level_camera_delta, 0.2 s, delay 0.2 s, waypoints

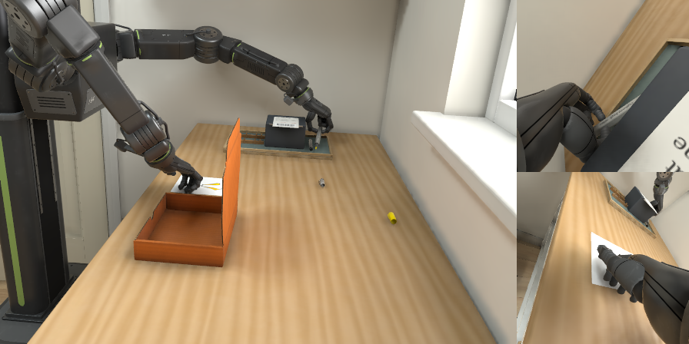R -170 444 1008, 1 100 1, 56 -2 83, 0, tips 54 80 67, 19 67 89, 4 71 93, -11 66 89, -27 58 76. L 217 408 1469, 10 99 12, -97 7 22, 3, tips 14 -27 90, 15 -49 92, 6 -37 56, -8 -35 50, -18 -34 45. Base. Camera 443, 2 35 94, 100 -5 0

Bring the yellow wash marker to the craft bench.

R499505499498500502500t501500499i500500500m500503504r500500500l500500500 L500452500500500500497t501497499i501504498m500500500r500500501l500500500 B501500499
